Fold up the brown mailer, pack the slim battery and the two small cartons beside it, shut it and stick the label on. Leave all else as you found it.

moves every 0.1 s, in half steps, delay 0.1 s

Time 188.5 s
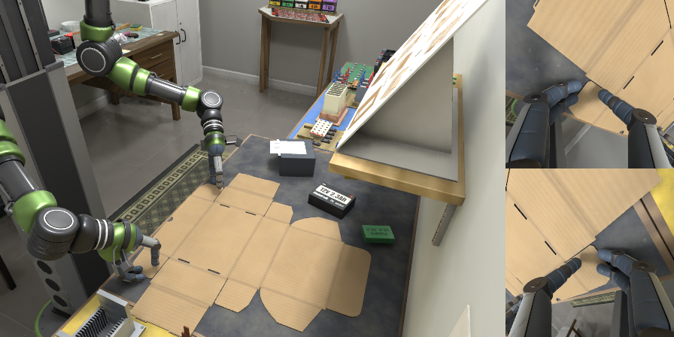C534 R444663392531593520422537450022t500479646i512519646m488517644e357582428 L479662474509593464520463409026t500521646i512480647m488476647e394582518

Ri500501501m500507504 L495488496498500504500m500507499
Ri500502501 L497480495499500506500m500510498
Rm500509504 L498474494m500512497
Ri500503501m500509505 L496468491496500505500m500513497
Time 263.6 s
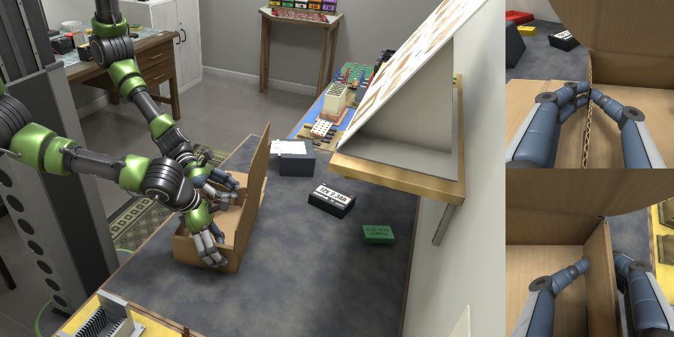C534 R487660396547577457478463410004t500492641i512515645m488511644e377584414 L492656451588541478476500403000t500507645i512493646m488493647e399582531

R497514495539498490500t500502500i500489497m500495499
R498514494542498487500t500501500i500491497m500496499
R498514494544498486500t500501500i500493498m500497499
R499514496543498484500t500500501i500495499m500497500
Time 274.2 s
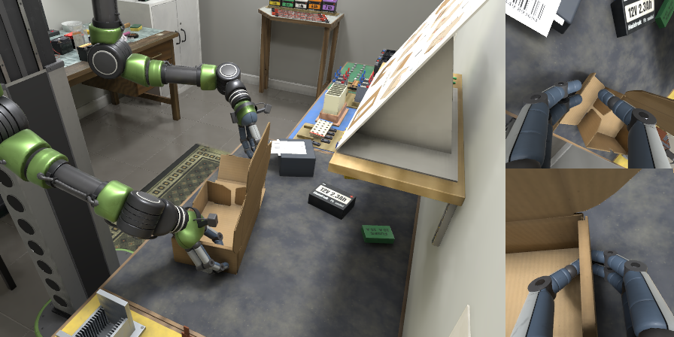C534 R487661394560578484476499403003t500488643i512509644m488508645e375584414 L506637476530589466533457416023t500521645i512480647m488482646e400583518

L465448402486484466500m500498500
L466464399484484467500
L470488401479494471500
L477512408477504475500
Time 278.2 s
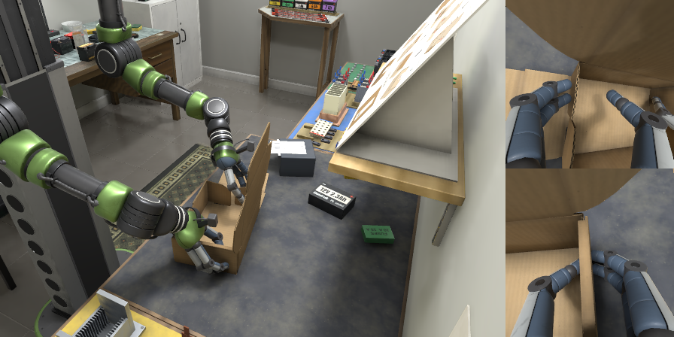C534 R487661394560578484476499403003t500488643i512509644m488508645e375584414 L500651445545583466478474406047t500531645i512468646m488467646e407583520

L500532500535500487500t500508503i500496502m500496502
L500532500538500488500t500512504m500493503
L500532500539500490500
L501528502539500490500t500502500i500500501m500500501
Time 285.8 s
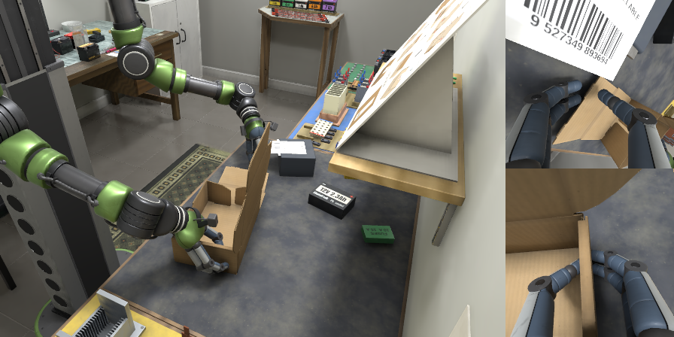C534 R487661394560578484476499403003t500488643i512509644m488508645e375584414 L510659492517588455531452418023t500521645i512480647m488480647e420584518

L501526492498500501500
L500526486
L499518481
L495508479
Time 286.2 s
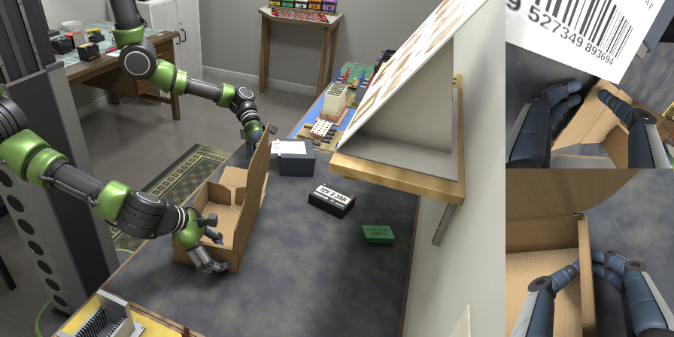C534 R487661394560578484476499403003t500488643i512509644m488508645e375584414 L510662491517588455532452418023t500521645i512480647m488480647e421584518

L495498479
L495478482
L497458485
L496442483500498497500
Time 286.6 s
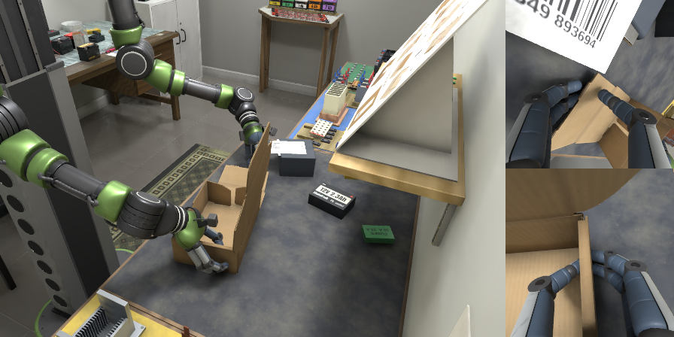C534 R487661394560578484476499403003t500488643i512509644m488508645e375584414 L509660487517588455532452418024t500521645i512480647m488480647e420584518

L494432477501496492500
L489426466502492486500
L484420457502490479500
L481418445504486475500
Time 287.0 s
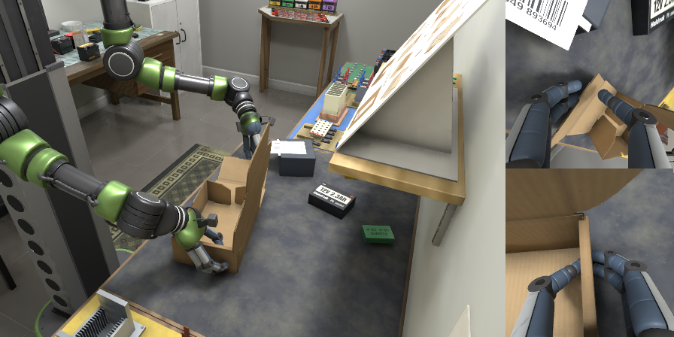C534 R487661394560578484476499403003t500488643i512509644m488508645e375584414 L508649483522587457531451418024t500521645i512480647m488479647e412584517

L478418435502486472500
L476422424499484471500
L472430415494484470500m500502499
L469442404493482469500
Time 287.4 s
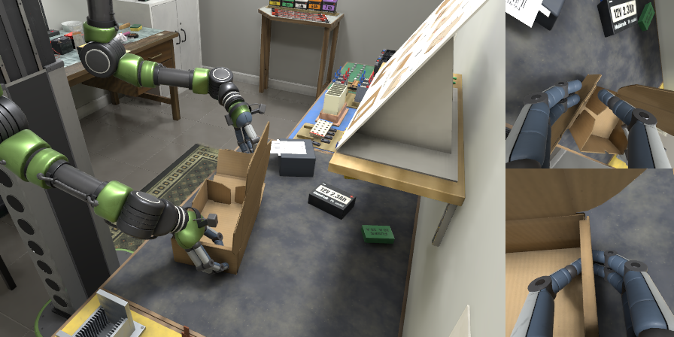C534 R487661394560578484476499403003t500488643i512509644m488508645e376584414 L505635472539583461530448420024t500521645i512480647m488479647e397582518

L469458404491484470500m500503499
L477474428492488479500
hold
hold
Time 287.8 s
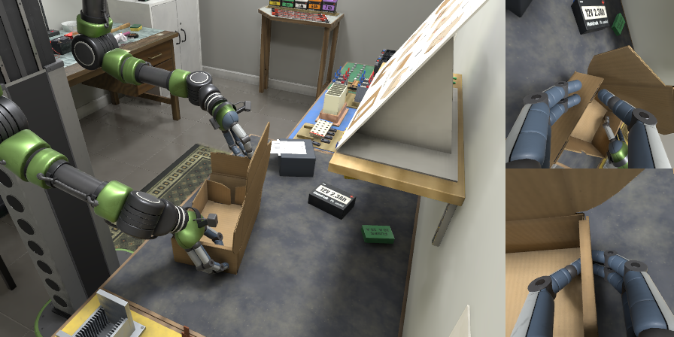C534 R487661394560578484476499403003t500488643i512509644m488509645e376584414 L501628458553575461528441425024t500521645i512480647m488480646e389580526

Rt500518491i500485493
hold
L501506502500500500500m500502500
hold
hold
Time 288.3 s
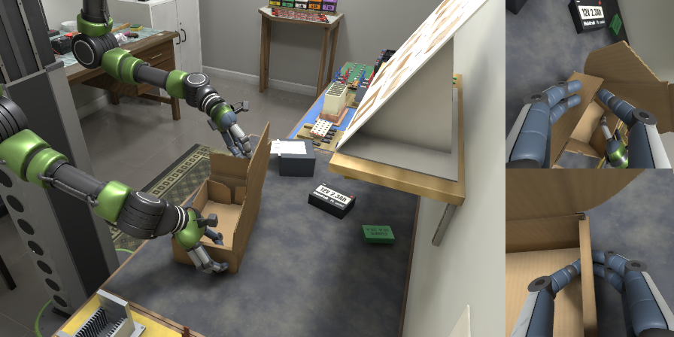C534 R487661394560578484476499403003t500488643i512509644m488508645e376584414 L500627457555574461528440425024t500521645i512480647m488480646e389580527

hold
L494506470494506495500
L486510439488512489500
L481520425484518487500
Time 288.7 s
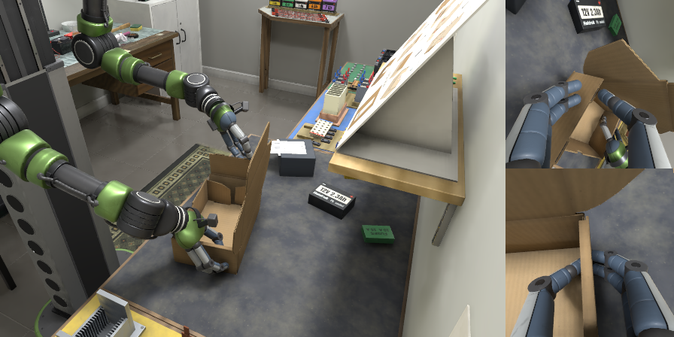C534 R487661394560578484476499403003t500488643i512509644m488508645e376584414 L500627456555573460527439426024t500521645i512480647m488480647e389580528

L484532433483522490500
L494536460490528492500
L503536483497530495500
L510534500509532496500m500499500
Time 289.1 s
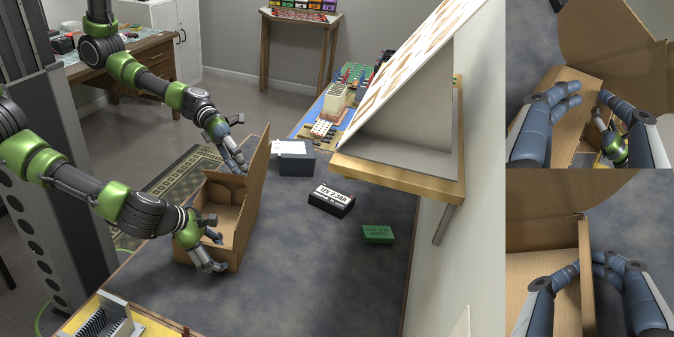C534 R487661394560578484476499403003t500488643i512509644m488508645e376584414 L497631444553566447513432428022t500521645i512480647m488483646e394581527

L510534508522534497500m500497501
L511532509533534499500
L509530509539532500500t500504501i500496500m500490502
L505526504544526501500t500513501i500488500m500479502
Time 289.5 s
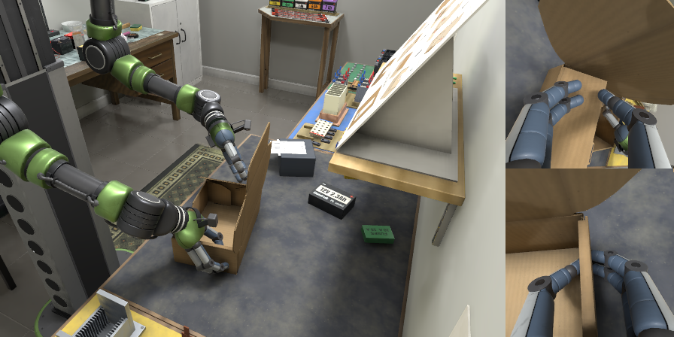C534 R487661394560578484476499403003t500488643i512509644m488509645e376584414 L498635444546570445500438421022t500521645i512480647m488484645e398582523

L502520499546520499500t500521500i500480499m500472501
L502514499547518497500t500519500i500481500m500467500
L504510502543520494500m500468498
L508504504537520493500t500507500i500494500m500481498
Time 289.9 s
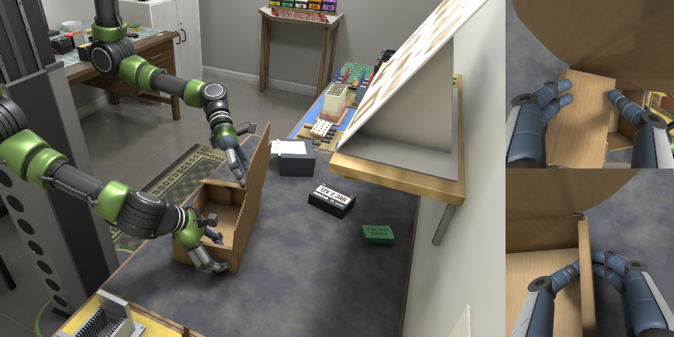C534 R487661394560578484476499403003t500488643i512509644m488508645e376584414 L498638445540581458488459409058t500538646i512463647m488462647e403583522

L509502509528520495500t500505499m500502500
L507504510518514497500m500511502
L505506511
L504510512498504501500m500507501
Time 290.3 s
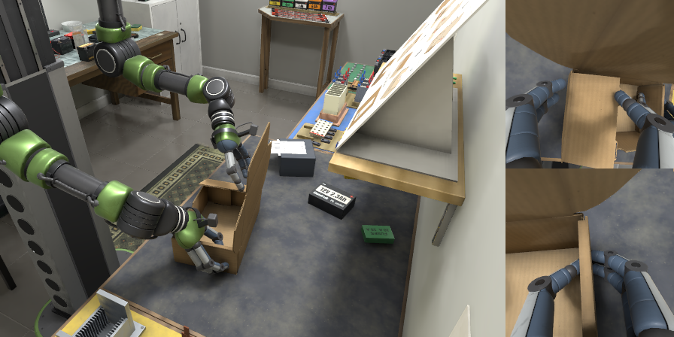C534 R487661394560578484476499403003t500488643i512509644m488508645e376584414 L499638445539586468477476406075t500546645i512458647m488451646e406583521

L502514513491502504500t500498500
L502516513482500505500t500497501
L502518513476500507500t500496501
Ri500486495 L504520512471500508500t500496501
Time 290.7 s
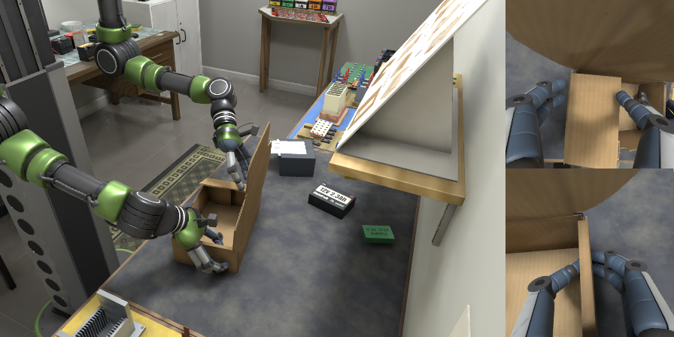C534 R487661394560578484476499403003t500488643i512509644m488508645e376584414 L500639447537586465476472407073t500547645i512458647m488457647e407583520

L502524510467500509500t500496500
L503524508464500508500t500496500
L502524506466500507500t500499500i500502500
L503524500473498504500t500490499i500507499m500508499
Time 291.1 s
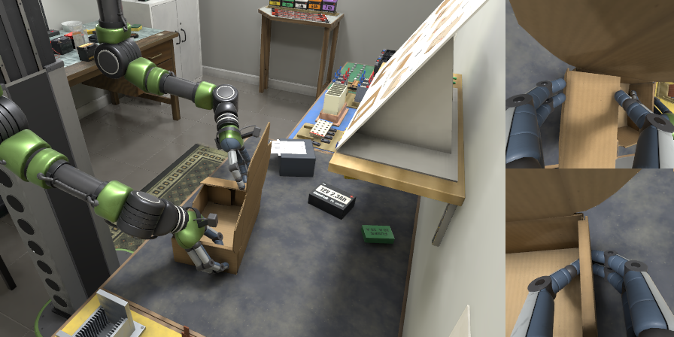C534 R487661394560578484476499403003t500488643i512509644m488508645e376584414 L500642448534580450478455413072t500546646i512458647m488456647e407584519

L502524496t500479497i500515498m500516498
L500526490503498498500t500470494i500519497m500522497
L501530487518498495500i500516498
L500536486526498492500t500469495m500519499
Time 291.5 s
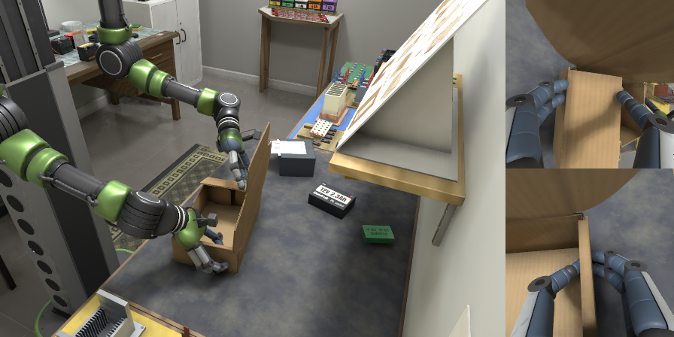C534 R487661394561578484476499403003t500488643i512509644m488509645e376584414 L500643447533575442478446418072t500548645i512462646m488458645e409584518

L499540488529496489500i500516498m500519499
R497518502 L499544491528496488500
L500546493528494488500
L500550493525494487500
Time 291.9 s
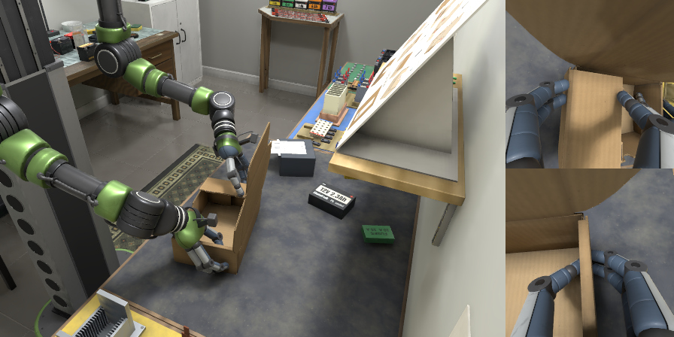C534 R487661394561578484476499403003t500488643i512509644m488509645e376584413 L499646446540581456476463410069t500549645i512464645m488461644e407583520

L500550493526496489500
L500548493526496489500
L500544493526498489500
R497518502 L501536494531498488500t500485497i500518498m500519498
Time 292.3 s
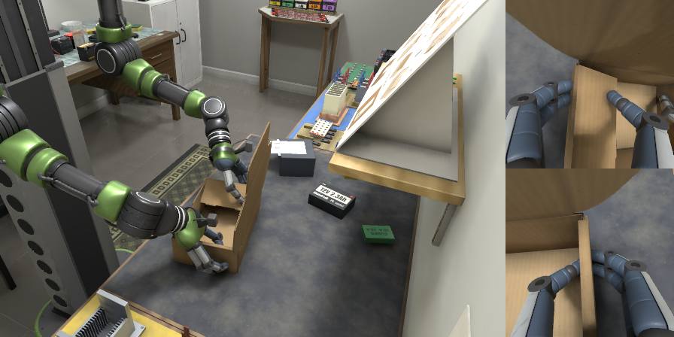C534 R487661394561578484476499403003t500488643i512509644m488509645e376584414 L499652446547584471475481405041t500527643i512470644m488468644e407584521

L500540493535500490500t500493498i500511499m500512499
L500540493537500491500t500501500i500503500m500502500
L500542493536500492500i500501500m500499500
L501536494534500493500i500501500
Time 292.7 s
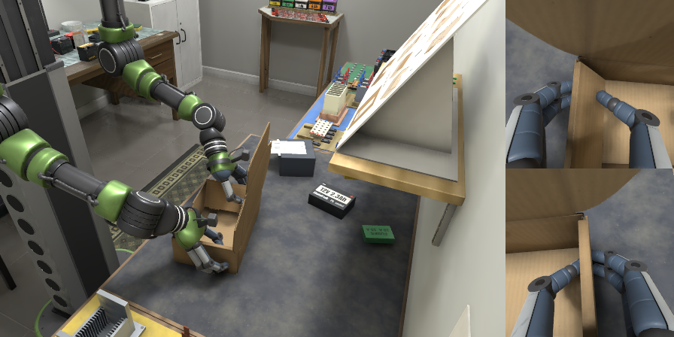C534 R487661394561578484476499403003t500488643i512509644m488509645e376584414 L499656446553584488476501403029t500518641i512472644m488472644e409584520

L503526498531500493500t500506504i500499502m500499502
L504520502531500493500t500498502i500505501m500504501
R497516502 L505514504530500491500t500489498i500513498m500511499
L503510505524500493500t500481493i500518496m500515497
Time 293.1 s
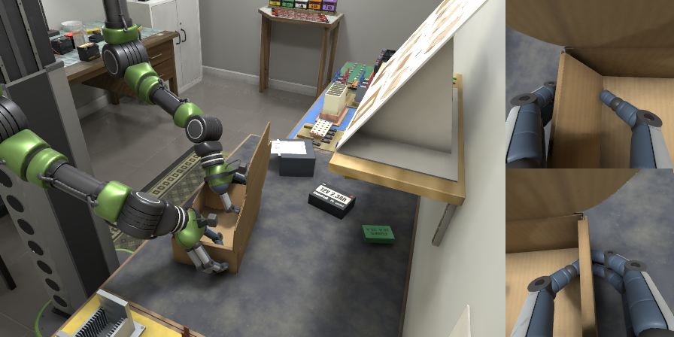C534 R487661394561578484476499403003t500488643i512509644m488508645e376584414 L499660446556583503476520405037t500523644i512468646m488470646e413584518

L503506505518500495500i500517496m500513497
L502506503513500498500i500517496m500512497
L502504503510500498500t500491498i500522494m500516496
L504504502509500499500i500522494m500516496
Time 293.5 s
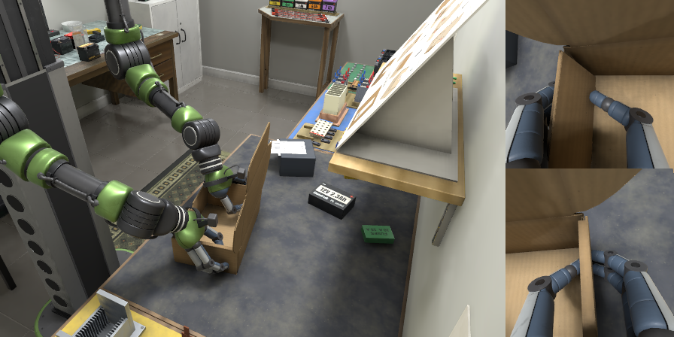C534 R487661394560578484476499403003t500488643i512509644m488509645e376584414 L500661447559580513477532408014t500508638i512475645m488478644e415584516

L503504500508500497500
L503504500t500493498i500520494m500513496
L501504502
L502504503
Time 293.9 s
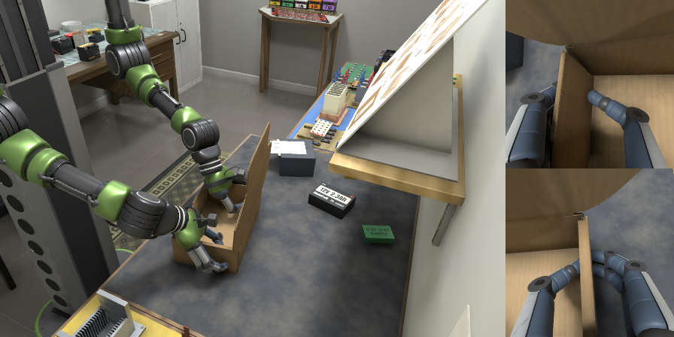C534 R487661394560578484476499403003t500488643i512509644m488509645e376584414 L500661448560578517477537410007t500505639i512479645m488483644e415584516

L503504505t500491496i500520493m500513496
L503504505i500520493
L503504505
L503504505t500490495
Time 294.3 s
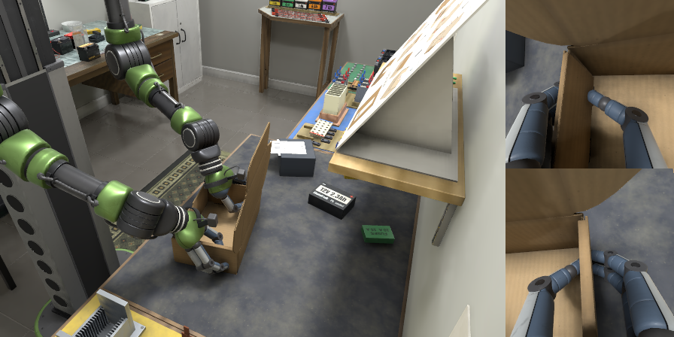C534 R487661394560578484476499403003t500488643i512509644m488508645e376584414 L500661449560578517477537410005t500505640i512481645m488486644e415584516

Lt500489495
hold
L502504503
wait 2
L503506505485502503500t500492497i500514496m500507498
L505506507471502504500t500495499i500512497m500505499
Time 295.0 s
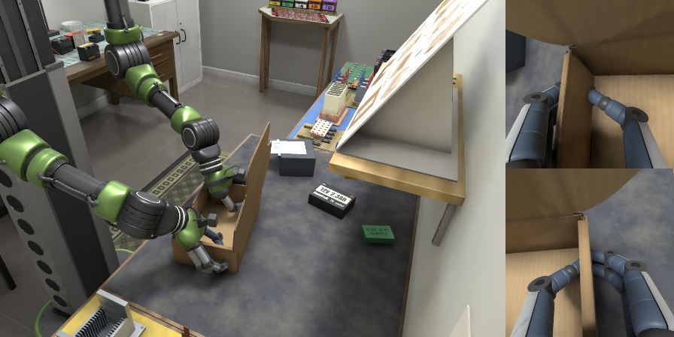C534 R487661394560578484476499403003t500488643i512509644m488508645e376584414 L500661449560578517477537410004t500506641i512482645m488486644e415584516

L504506509459502504500t500497500i500510498m500503500
L505506511455502505500t500498500i500510497m500502500
L507508510453502506500t500498500i500508498
L507508510453502503500
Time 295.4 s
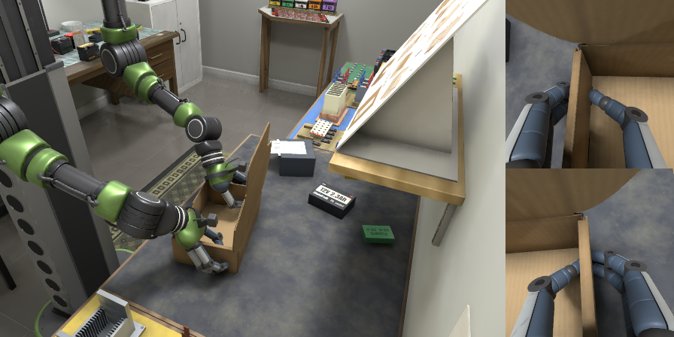C534 R487661394561578484476499403003t500488643i512509644m488509645e376584414 L500661449558581499475517405005t500507642i512484645m488486645e411584519

L506510508463502492500
L505512507475500481500i500506499
L505516507486500476500i500505499
L505520507491500477500i500504499m500502500
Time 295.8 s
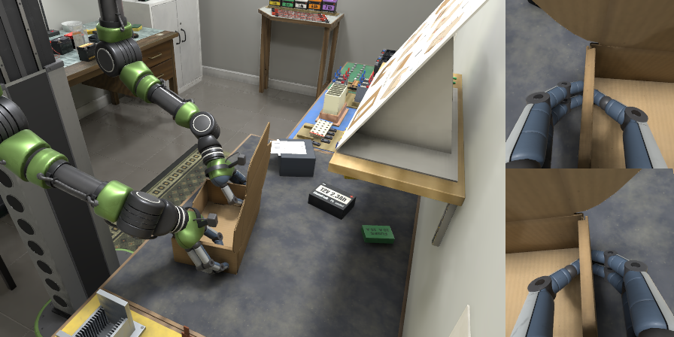C534 R487661394561578484476499403003t500488643i512509644m488509645e376584414 L500661450562577483474499403005t500507642i512485645m488485645e407583521

hold
Lt500498499i500503499m500503499
hold
R497518502
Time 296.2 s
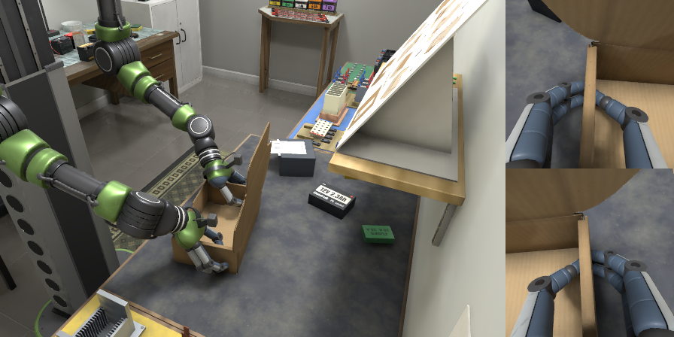C534 R487661394561578484476499403003t500488643i512509644m488508645e376584414 L500661450566573482475499403006t500508643i512485645m488485645e406583522

L505516504497500492500m500503500
hold
R497518502501500504500
hold
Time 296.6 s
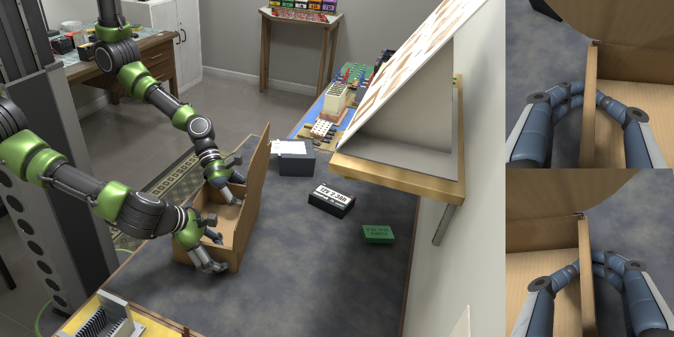C534 R487661394561578484476499403003t500488643i512509644m488508645e376584414 L500661450566573482475499403006t500508642i512486645m488486645e406583522

hold
L505518504498502490500
L503522505497500485500
L505528507496500483500
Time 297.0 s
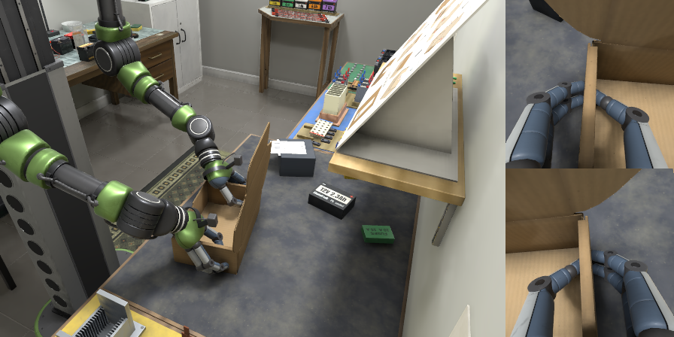C534 R487661394560578484476499403003t500488643i512509644m488508645e376584414 L500662450566573483475499403006t500508642i512486645m488486645e406583522

L505532507495500482500
L503534505i500502500
L502534506492500486500t500496499
hold
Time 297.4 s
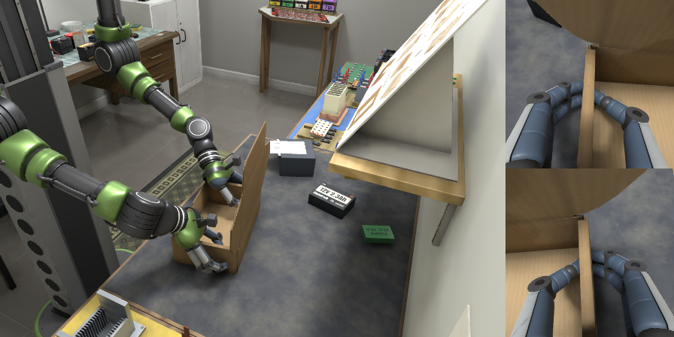C534 R487661394561578484476499403004t500488643i512509644m488508645e376584413 L501661449569570482474500403006t500509643i512485645m488486645e406583522

R501520502
L497538510t500496499i500504499
hold
hold
R501510502t500514494i500490496m500490496 L499522508t500497499i500503499m500503499
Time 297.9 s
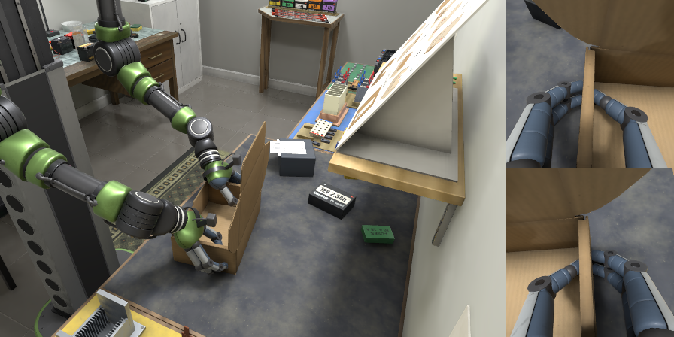C534 R487661394561578484476499403003t500488643i512509644m488508645e376584413 L501661449569569480473500404006t500508643i512485646m488485646e406583522

R501504502t500504499i500497499m500497499 L502510506t500499500i500501500m500501500
R501502502t500499500i500501500m500501500 L502506503t500501500i500499500m500499500
Rt500498500i500502500m500502500 Lt500502499i500497500m500497500
R501502502t500498499i500504500m500504500 Lt500502499i500495500m500495500
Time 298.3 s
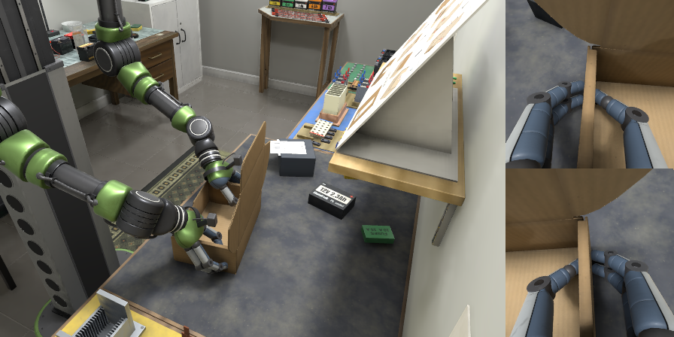C534 R487661394560579485476499403007t500486644i512509644m488509645e375584414 L501661450569571483475502403009t500510644i512485646m488485646e406583522

R501498502t500496500i500506500m500506500 L502500499t500505500i500494500m500494500
R500490500t500487501i500513501m500514501 L500492500496500488500t500515502i500490501m500491501
R500478500t500486502i500512502m500513501 L500482500i500494501m500493501
R495458503t500492502i500510502m500510501 L495462503i500496501
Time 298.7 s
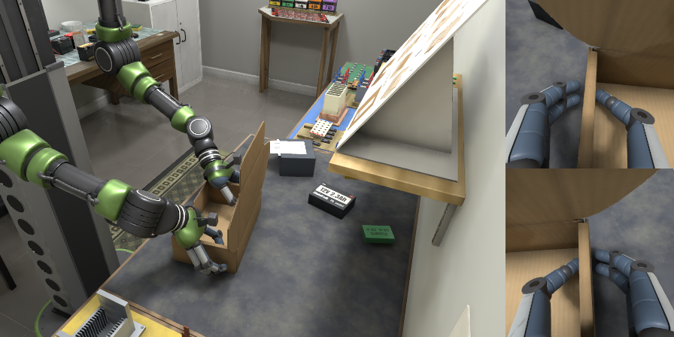C534 R487660394559579485476499403023t500478644i512518645m488518646e375584414 L501660450570569482475500403025t500519644i512477646m488478646e405583523

R487440506t500498501 L490440507
R482426510 L484428512t500502500i500499500
R480420509 L483422514t500505500i500496500m500496500
R476422504501502502500i500501500 L490418517500500500500t500513500i500487500m500487500
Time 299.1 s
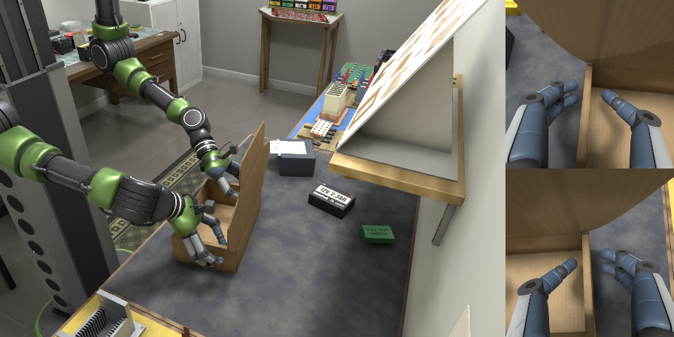C534 R485651395559579485476499403035t500473645i512525647m488525646e371584415 L500651450572567481475500403035t500526645i512475647m488475646e401582526

R470424499502506503500m500501500 L499414520500500503500t500514500i500487500m500486500
R453422489504514509500 L511400529500502510500
R436418482506520513500 L520386539500502517500i500495500m500495500
R419416476507524517500 L528376551502502523500
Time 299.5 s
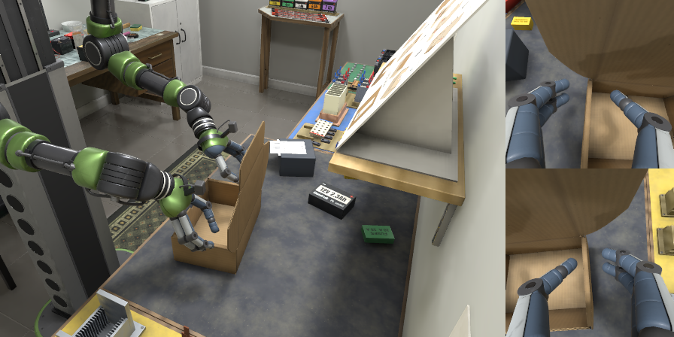C534 R478636393555582483471500404036t500473645i512526647m488526646e363583418 L500633453569570480474498403062t500540645i512462647m488461647e395581528

R411416475508526519500 L536374558504500527500
R408416474508526519500 L550378560507498531500
R408418474508528519500 L567388560510498535500
R410418473508528519500 L593416549513496535500
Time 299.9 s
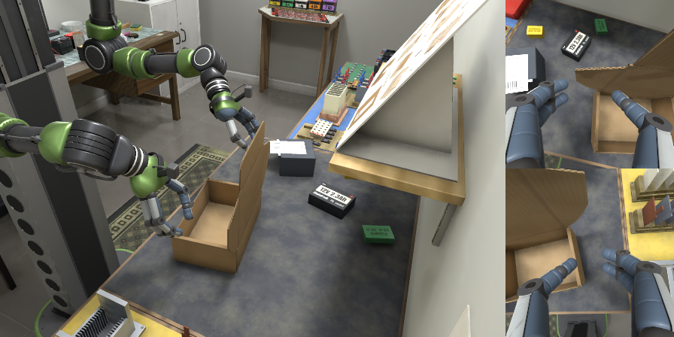C534 R465624389546587481459501409036t500473645i512526647m488526646e356582421 L505615460559579481474496403063t500541645i512461647m488461647e397582524

R411422475505528518500 L616448536514496534500
R422430476505520514500 L632482517512494528500
R437444483 L636504505511496522500
R460464492 L622510500
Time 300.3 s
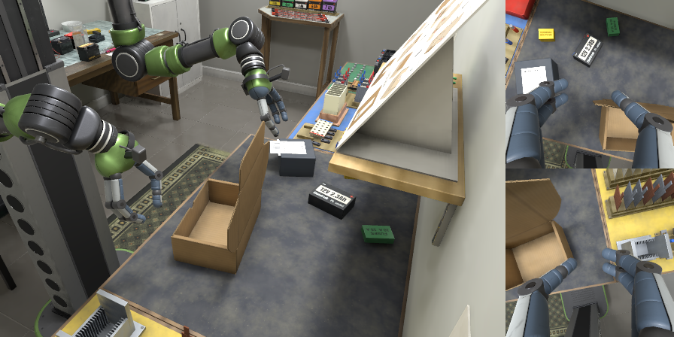C534 R451611384536591479447501415036t500473645i512526647m488526646e351581426 L523607465544589488477498403063t500541645i512461647m488461647e420584515

L598506500
L561502503
R497500502498500501500
L511500505
